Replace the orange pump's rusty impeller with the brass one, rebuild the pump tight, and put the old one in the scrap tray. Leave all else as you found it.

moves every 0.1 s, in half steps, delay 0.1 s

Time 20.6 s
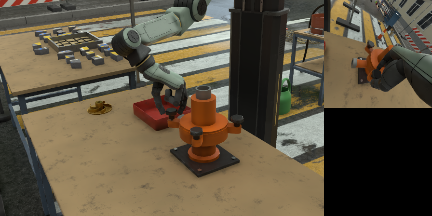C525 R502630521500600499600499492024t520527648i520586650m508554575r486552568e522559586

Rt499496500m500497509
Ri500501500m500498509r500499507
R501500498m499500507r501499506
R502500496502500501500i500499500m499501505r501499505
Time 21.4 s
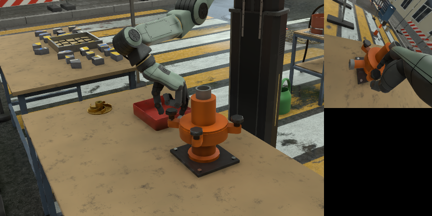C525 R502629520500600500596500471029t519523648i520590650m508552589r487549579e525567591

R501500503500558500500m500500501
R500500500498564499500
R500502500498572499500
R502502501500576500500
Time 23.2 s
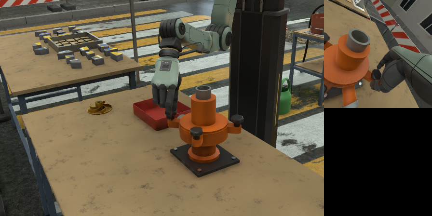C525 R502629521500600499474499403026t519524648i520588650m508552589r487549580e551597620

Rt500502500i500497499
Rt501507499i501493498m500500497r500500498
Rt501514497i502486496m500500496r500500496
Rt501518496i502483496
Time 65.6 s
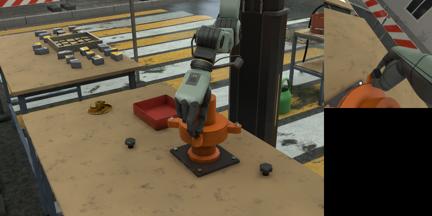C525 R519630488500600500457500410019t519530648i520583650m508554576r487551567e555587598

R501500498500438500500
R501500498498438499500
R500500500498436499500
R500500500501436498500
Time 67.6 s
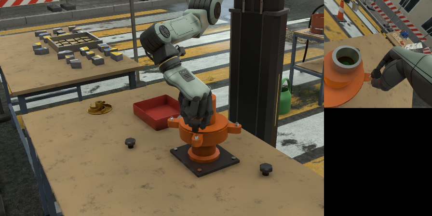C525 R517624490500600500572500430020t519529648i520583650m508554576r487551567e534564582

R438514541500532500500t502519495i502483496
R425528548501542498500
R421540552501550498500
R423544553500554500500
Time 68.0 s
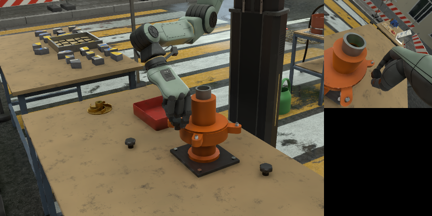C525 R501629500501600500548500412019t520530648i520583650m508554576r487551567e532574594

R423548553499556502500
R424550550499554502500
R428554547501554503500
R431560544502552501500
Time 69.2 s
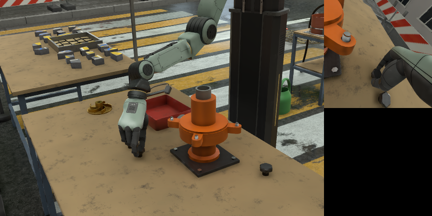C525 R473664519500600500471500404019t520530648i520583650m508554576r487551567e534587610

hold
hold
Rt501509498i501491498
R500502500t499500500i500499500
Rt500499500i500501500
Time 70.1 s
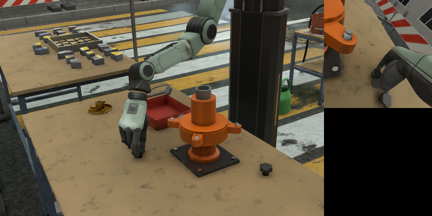C525 R473664519500600500471500404023t519528648i520585650m508554576r487551567e534587611

R500492500t500493500i500506500m500499506r500498506
R500474500t500495500i500504500m500498509r500497508
R502456501500504500500m500498509r500497508
R507438504500512500500m500500507r500499506
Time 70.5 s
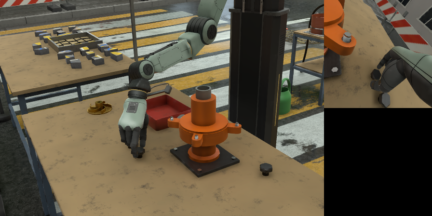C525 R473660519500600500470500405030t519522648i520591650m508552583r487549574e536588612

R514430507502522501500m500500505r500500504
R528432511502532501500r500500503
R542438518501540498500r500500502
R557444526501546498500
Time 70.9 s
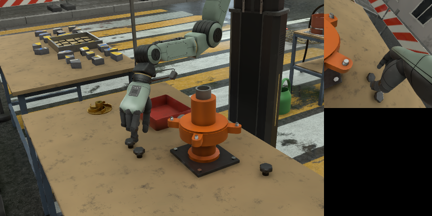C525 R478646521499600500452499412030t519522648i520591650m508552589r487548579e545594617

R565448530501552498500
R573452533502556501500
R576454535502556501500
R583458536501556498500
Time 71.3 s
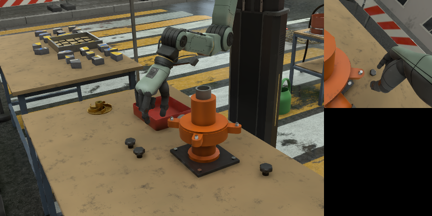C525 R492634528499600499422499438030t519522648i520591650m508552589r487548580e557599623

R586460538501556498500
R588460539503546499500
R590458540504532497500
R589460541504516497500
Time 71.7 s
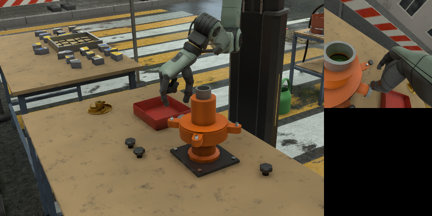C525 R511625536499600498404499470030t519522648i520591650m508552589r487548580e566601626

R587464541503506499500
R585472540
R580482537
R569502532
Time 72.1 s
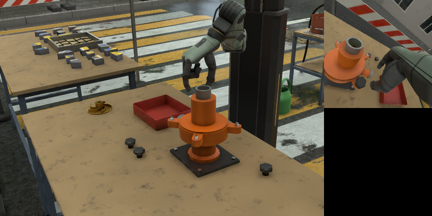C525 R530617545499600499403499476030t519522648i520591650m508552589r487548580e572603632

R557520524
R537542516
R520558510
R507554504
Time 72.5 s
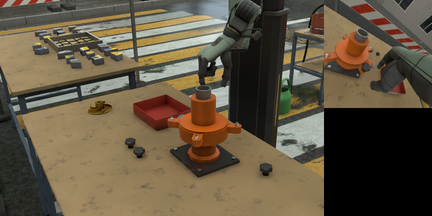C525 R540623550499600500403499475030t519522648i520591650m508552589r487548580e574605640

R502540501
R500522500
hold
hold
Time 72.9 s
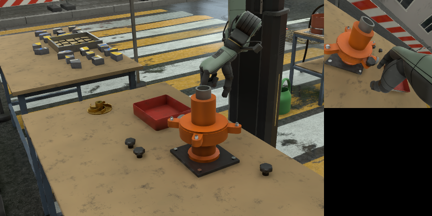C525 R541631550500600500403500475030t519522648i520591650m508552589r487548580e574605642

hold
R503502488
R503502475
R490502466
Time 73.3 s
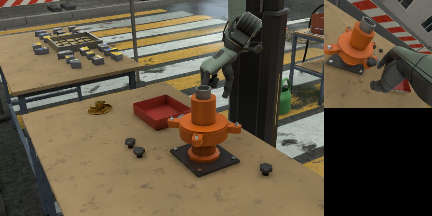C525 R541631549500600500403500475030t519522648i520591650m508552589r487548580e574605641

R479500461
R490498448
R509498440i501497500
R533500451i502492500
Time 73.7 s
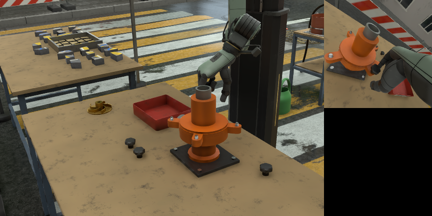C525 R538631538500600500403500476034t519522648i518598650m508552589r487548580e574603630

R548500475i502490499
R547500508i501488499
R536500536i500489499
R512500553i500492499
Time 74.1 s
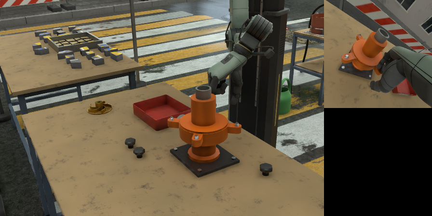C525 R547631536500600500403499475030t519522648i521590650m508552589r487548580e575603629

R489500559i499498500
R468500547i498503501
R456502525i498506501
R456502494i498509501
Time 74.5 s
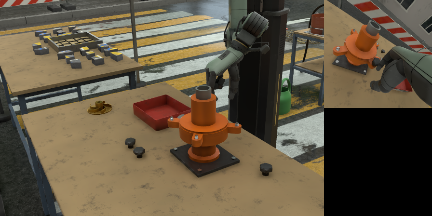C525 R543630547500600499403500475024t519522648i520579649m508552589r487548580e575605639

R464502469i498513502
R483500445i498516502
R507500428i498515501
R533504443
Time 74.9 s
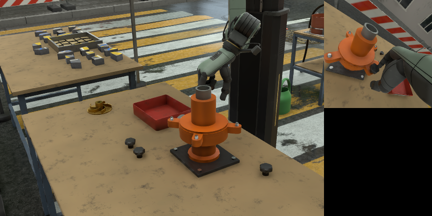C525 R539630539500600500403500476035t519522648i518600650m508552589r487548580e574603630

R547502472i501495500
R544496510i501493500
R533496536i501492500
R512500553i499490499
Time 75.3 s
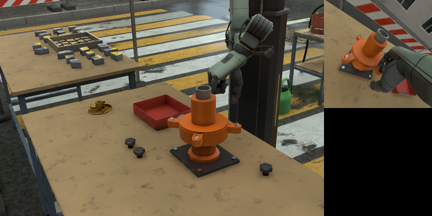C525 R548630537500600499403499474033t519522648i523596651m508552589r487548580e576603630

R487500563i497492499
R465500552i497501500
R452502530i497506501
R451502496i497509501
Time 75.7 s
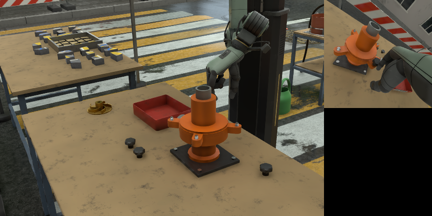C525 R543630547500600499403500475026t519522648i520582649m508552589r487548580e575605639

R463502466i498510501
R486502446i498511501
R510500438
R532500453i500497500
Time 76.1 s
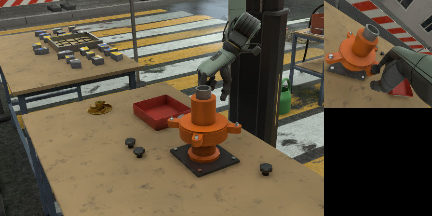C525 R539630538500600500403500476035t519522648i518600650m508552589r487548580e574603630

R546500474i500493500
R544498506i501490500
R534498535i501488499
R513500555i500488499
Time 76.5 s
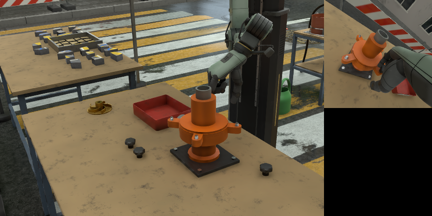C525 R548629536500600499403499474032t519522648i522593651m508552589r487548580e576603630

R489502564i498492499
R466500550i498501500
R453502533i498505500
R465506521i498507501
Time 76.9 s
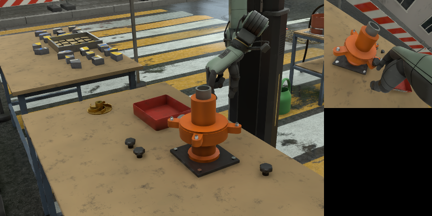C525 R543629547500600499403500475026t519522648i520583649m508552589r487548580e575605639

R484508519i498508501
R497502514i499504500
R500498509i500502500
hold
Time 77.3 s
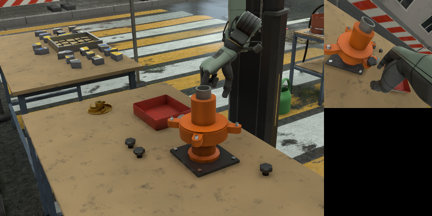C525 R541630550500600500403500475030t519522648i519591650m508552589r487548580e574605642

hold
hold
hold
R503498488
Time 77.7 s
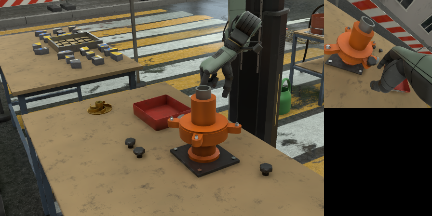C525 R541630550500600500403500475030t519522648i519591650m508552589r487548580e574605642

R503496477
R489496463
R478498454
R493498441
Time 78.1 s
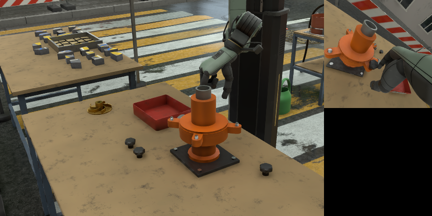C525 R538630544500600500403500476032t519522648i518595650m508552589r487548580e574604635

R519500438i501495500
R544500459i502491500
R555498487i502489499
R543498499i501487499
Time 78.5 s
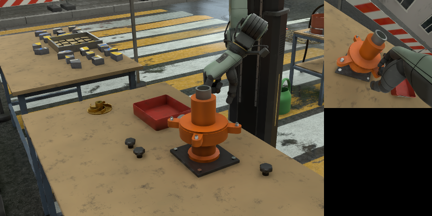C525 R544629535500600500403500475034t519522648i520598650m508552589r487548580e574602628

R519498494i500490499
R478500485i500500501
R445502484i499504500
R437502514i499504500
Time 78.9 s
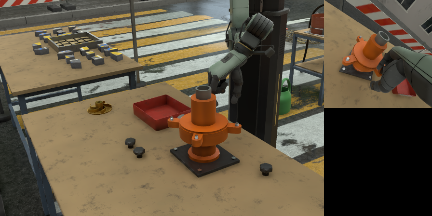C525 R542629532500600500403500475029t519522648i520588650m508552589r487548580e574602625

R445502544500502500500
R468500538500516500500
R490498515500534500500
R501500498500540500500
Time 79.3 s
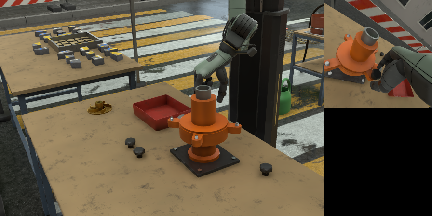C525 R534629539501600500401501488030t519522648i519590650m508552589r487548580e572602627

R501502494502538501500
R501500498502524501500
hold
hold
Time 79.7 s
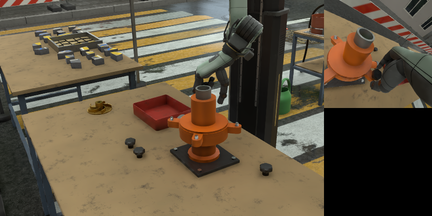C525 R535630539500600500400500506030t519522648i519590650m508552589r487548580e572601622

R500500500
hold
hold
R500500500
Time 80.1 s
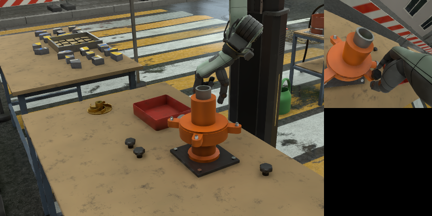C525 R535630538500600500400500506030t519522648i519590650m508552589r487548580e572601622

R500500500
hold
hold
Rt500504500i500497500
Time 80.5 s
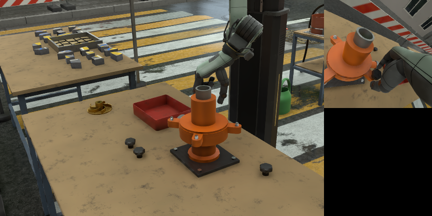C525 R535630538500600500400500506030t519522648i519590650m508552589r487548580e572601622

Rt500507500i500494500
Rt500510500i501491500
Rt500502500i500496500
Rt501503499i501496499m500501499r500500499
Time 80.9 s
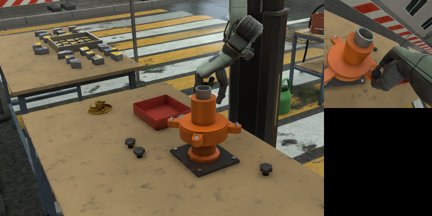C525 R535630538500600500400500506021t519528648i520585650m508552589r487548580e572601622

Rt501510498i501490498m500500497r500500497
Rt502517496i503483496m500500496r500500496
Rm500500496
R500500500500486500500t501518496i502482496m500500496r500500496
R500500500500462500500m500500496
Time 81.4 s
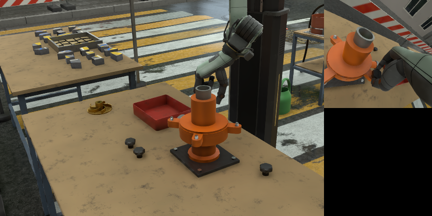C525 R535630538500600500400500502018t520530648i520583649m508552584r487548575e572601623

R500500500500440500500m500500496r500500497
R500500500500428500500m500500496r500501497
R500500500498422499500
R500500500497424501500m500500497r500501497
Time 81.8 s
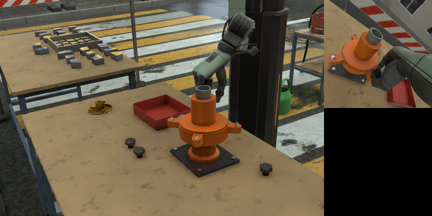C525 R535630538500600501412501452018t519530648i520583650m508552579r487549571e572604635

R500500500497428501500
R500500500500432500500m500501498r500501498
R498500499500434500500
R498500499498434499500m500501498r500502498
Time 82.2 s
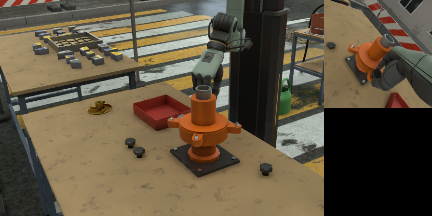C525 R535630538500600501449500414019t519530648i520582650m508553577r487550569e571605642

R500500500498434499500
R500502500500434500500
R498502499500432500500
R499502497500430500500
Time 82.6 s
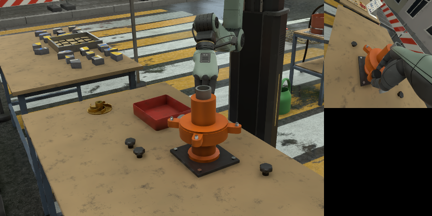C525 R535630539500600500491500400019t519530648i520582650m508554575r487552567e569605641

R499502497500426500500
R499502497501424498500
R499502497503418499500
R499502497503416499500
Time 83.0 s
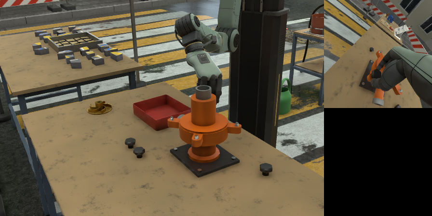C525 R535630539499600499553500415019t520529649i520582650m508554575r487552567e559601629

R501502498501424498500
R501500498501438498500
R501496498502464501500
R501492498
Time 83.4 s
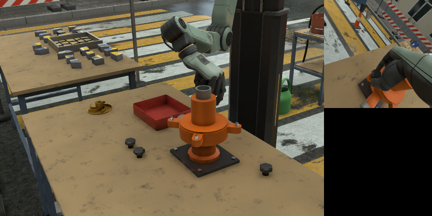C525 R534629538500600499585500447019t520529649i520582650m508554575r487552567e552597619

R500492500503498499500
hold
hold
hold
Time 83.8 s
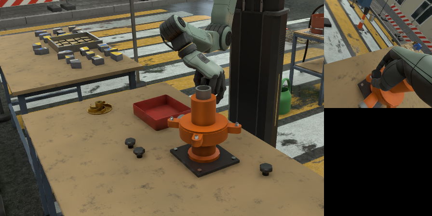C525 R534628538500600500585500448019t519530648i520582650m508554575r487552567e551596618

R502500501
hold
R500490500500502500500
R497474501500504500500
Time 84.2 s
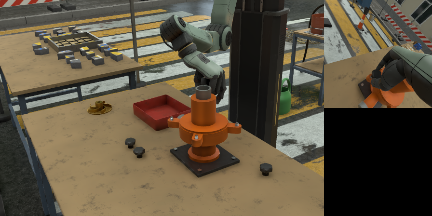C525 R535627538500600500585500447019t519530648i520582650m508554575r487552567e551596618

R488462501500510500500
R477460502500516500500
R459472502500520500500
R441490502500526500500
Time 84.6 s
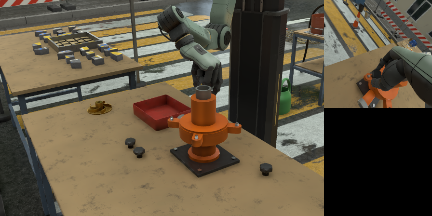C525 R531620539500600500580500440019t519530648i520582650m508554575r487552567e550596618

R428508502500534500500
R416524503500540500500
R411536503500544500500
R411544505499546502500
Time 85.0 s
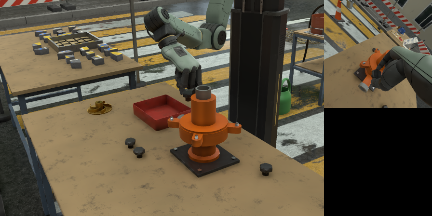C525 R512624539501600500557500418019t519530648i520582650m508554575r487552567e544595621

R411550503499540502500
R416556503501532503500
R425562503501520503500
R434568503
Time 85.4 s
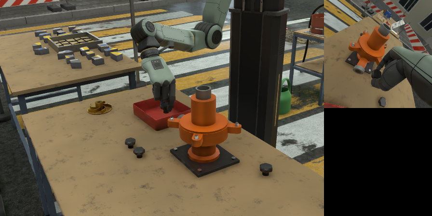C525 R495635540501600501537500407019t519530648i520582650m508554575r487552567e541595623

R445572502
R460576500
R472578502
R484574501
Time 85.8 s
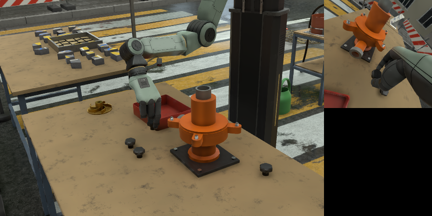C525 R484651541501600501535500406019t519530648i520582650m508554575r487552567e535592621

R494562499
R498544499
R502526501
R502512501
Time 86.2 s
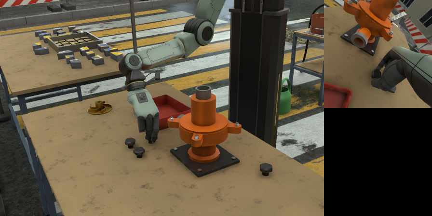C525 R482663541500600501536500407019t519530648i520582650m508554575r487552567e532590620

hold
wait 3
Rt501509498i501492498
R500504500t501500500i500499500
Rt500499500i500501500
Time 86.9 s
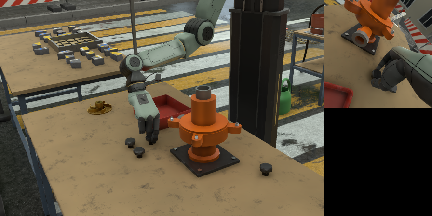C525 R483664541500600500536500407019t519530648i520583650m508554575r487552567e533590620

hold
Rt500499500i500501500
hold
Rt500495500i500505500m500500501r500500501
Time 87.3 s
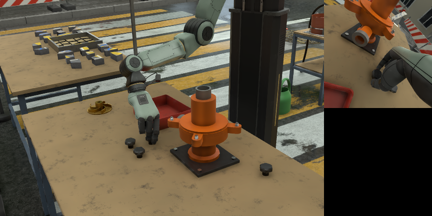C525 R483664541500600500536500407023t519527649i520585650m508554575r487552567e533590620

Rt500493500i500507500m500499506r500498506
Rt500495500i500505500m500498509r500497508
Rm500498509r500497508
R500488500m499500507r500499506
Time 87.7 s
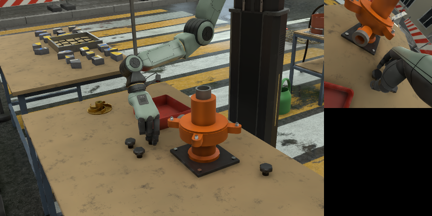C525 R483664541500600500536500407030t519522649i520591650m508552581r487550572e533590620

R500470500m499501505r500500504
R503446499500504500500r500500503
R503426499500508500500m500500502
R506412496500514500500
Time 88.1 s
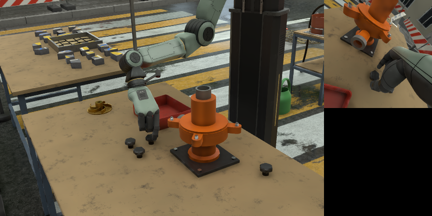C525 R483655540500600500534500406031t519521649i520591650m508552588r487548579e535592622

R513406491500518500500m500500501
R523404485500520500500
R531406482501524498500
R541412476501526498500
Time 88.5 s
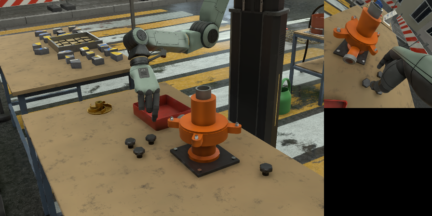C525 R486635538499600500520500402031t519521649i520591650m508552589r487548580e540594623

R549416468501526498500
R557426466500526500500
R564434460500528500500
R570440457501526498500
